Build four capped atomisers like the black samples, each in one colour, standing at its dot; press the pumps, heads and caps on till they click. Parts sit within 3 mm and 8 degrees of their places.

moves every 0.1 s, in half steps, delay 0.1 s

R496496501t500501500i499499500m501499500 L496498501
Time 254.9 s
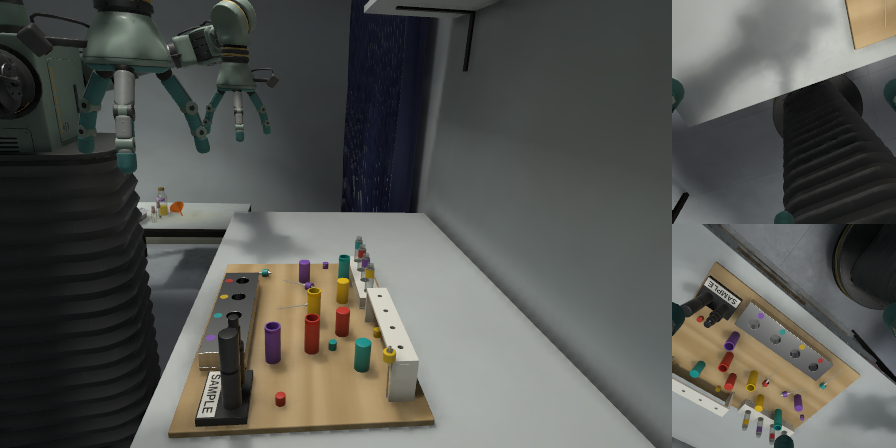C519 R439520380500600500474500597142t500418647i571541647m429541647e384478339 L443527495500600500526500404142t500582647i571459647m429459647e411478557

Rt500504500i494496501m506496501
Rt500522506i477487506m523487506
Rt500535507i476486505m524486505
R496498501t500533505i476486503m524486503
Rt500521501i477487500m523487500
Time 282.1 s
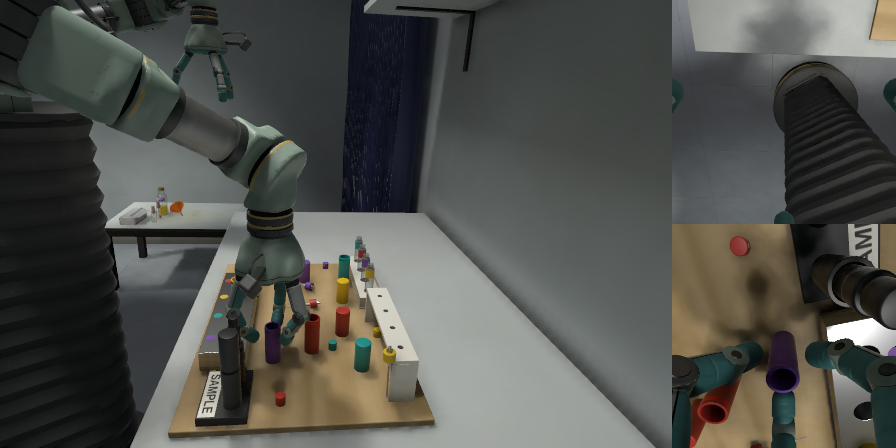C519 R479582378500600500420500560035t500474647i522513646m477513646e432489338 L424508507500600500561500421142t500582647i571459647m429459647e370458552

Rt500505500i496498500m504498500
Rt500505500i496497500m504498500
Rt500505500i496497500m504498500
Rt500505500i496497500m504498500
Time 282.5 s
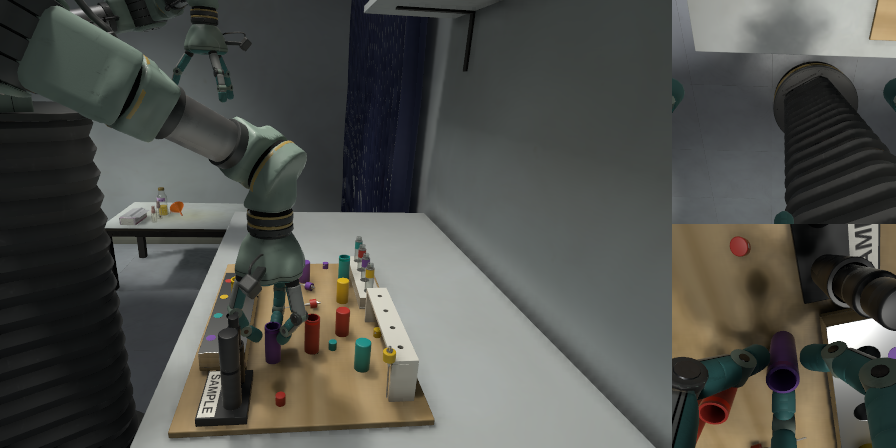C519 R479582378500600500420500560025t500481647i518511646m482510646e432489338 L424508507500600500561500421142t500582647i571459647m429459647e370458552

Rt500505500i496498500m504498500
Rt500503498i496498498m504498498
Rt500509495i489494494m511493494
Rt500514492i482489489m518489489
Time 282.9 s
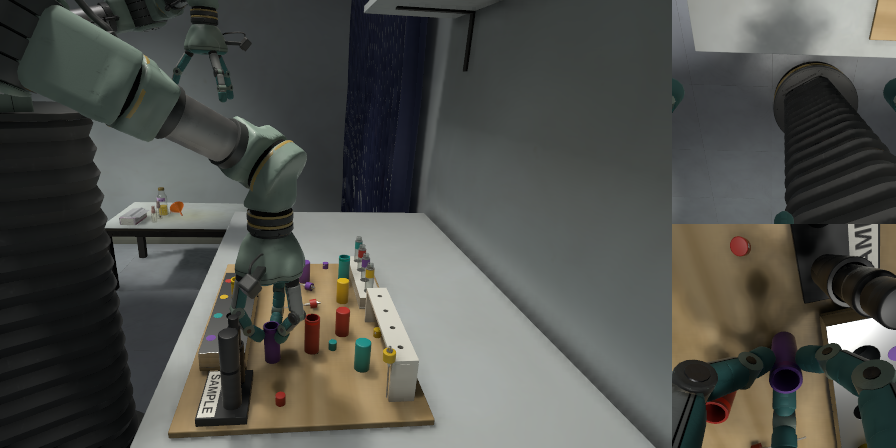C519 R479582378500600500420500560019t500484647i516509647m484510647e432489338 L424508507500600500561500421142t500582647i571459647m429459647e370458552

R496490500t500516492i480489488m520488488
R494476500t500515492i481489488
R479456502m519489488
R457432506
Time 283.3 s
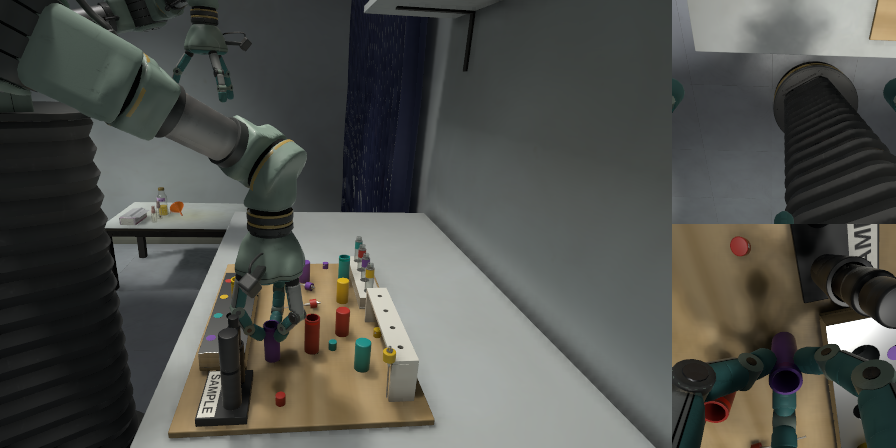C519 R479581378500600500420500560016t500485646i514508646m485509646e432488338 L424508507500600500561500421142t500582647i571459647m429459647e370458552

R430424507
R406430512
R406456512
R428488508
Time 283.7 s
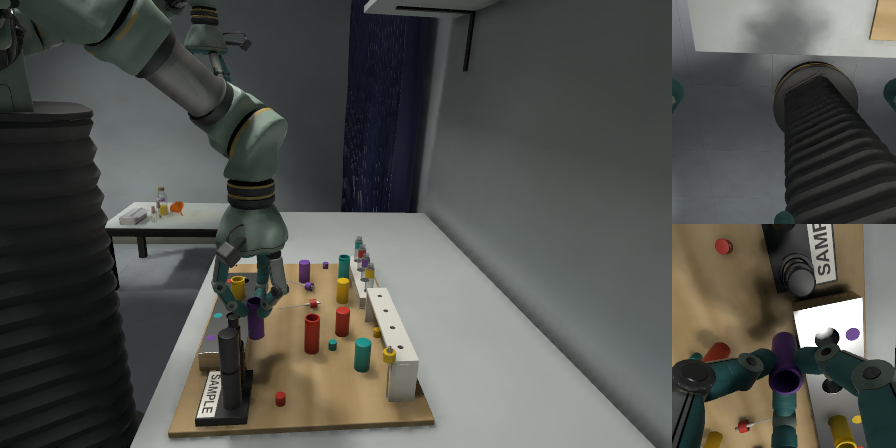C519 R472571379501600500420500560016t500485646i514508646m485509646e432470339 L424508507500600500561500421142t500582647i571459647m429459647e370458552

R456508504
hold
R491508499
hold
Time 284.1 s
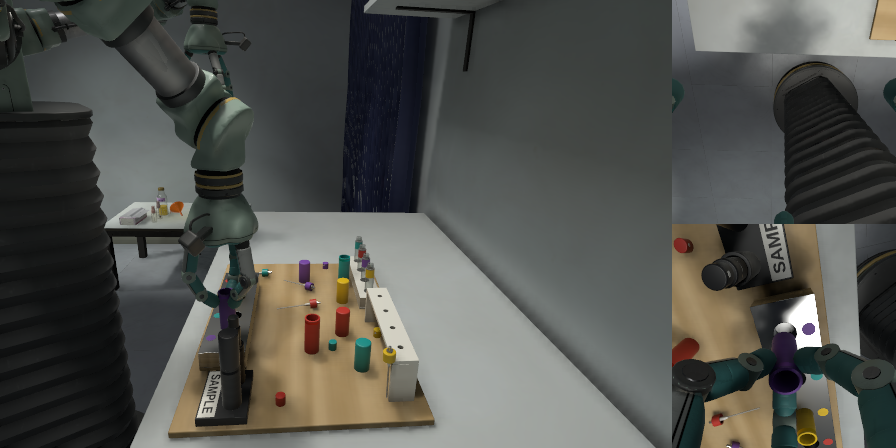C519 R463571381500600500420500560016t500485646i514508646m485509646e431464340 L424508507500600500561500421142t500582647i571459647m429459647e371458552

hold
hold
hold
R498498501
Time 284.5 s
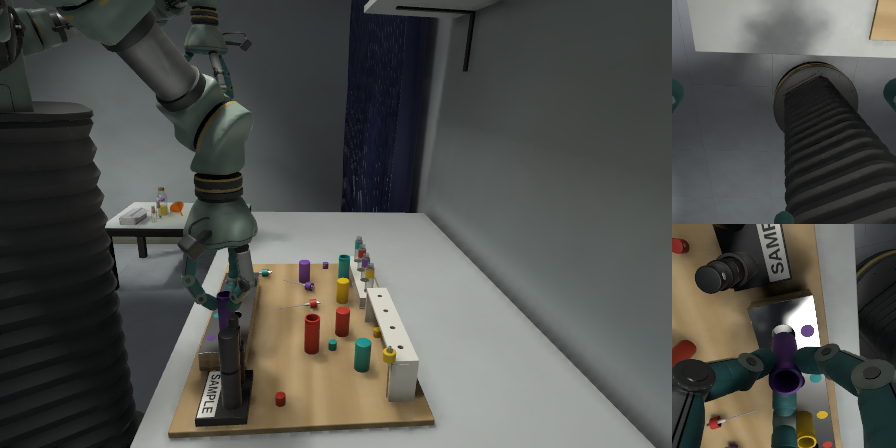C519 R463571380500600500420500560016t500485646i514508646m485509646e431464340 L424508507500600500561500421142t500582647i571459647m429459647e370458552

R498502501501500502500
R500506500
R499508498500500504500
R499508498
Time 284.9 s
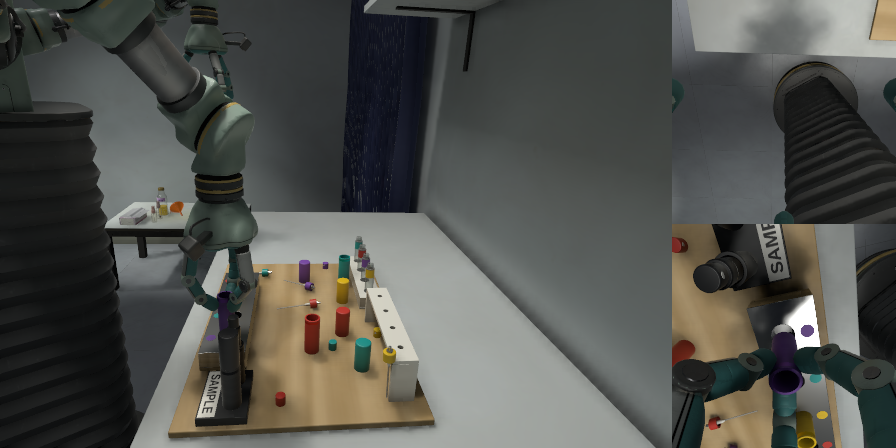C519 R463572381499600501420499560016t500485646i514508646m485509646e431465340 L424508507500600500561500421142t500582647i571459647m429459647e371458552

R497510499
R496510501
R496512501m518488489
R496510500
